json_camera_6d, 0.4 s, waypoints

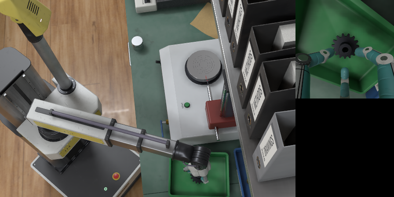R 229 329 1782, 9 41 91, 99 1 -10, 48, tips 0 -32 146, 28 16 147, -27 16 146. Camera 2646, -9 -41 -91
{"arm": {"position": [0.229, 0.329, 1.782], "rotation": [0.051, -0.913, 0.405, 0.995, 0.009, -0.104], "gripper": 0.048, "thumb": [0.000, -0.032, 0.146], "index": [0.028, 0.016, 0.147], "middle": [-0.027, 0.016, 0.146]}}

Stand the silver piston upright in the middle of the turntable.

{"arm": {"position": [0.224, 0.309, 1.739], "rotation": [0.051, -0.913, 0.406, 0.995, 0.009, -0.104], "gripper": 0.048, "thumb": [0.000, -0.032, 0.146], "index": [0.028, 0.016, 0.147], "middle": [-0.028, 0.016, 0.146]}}
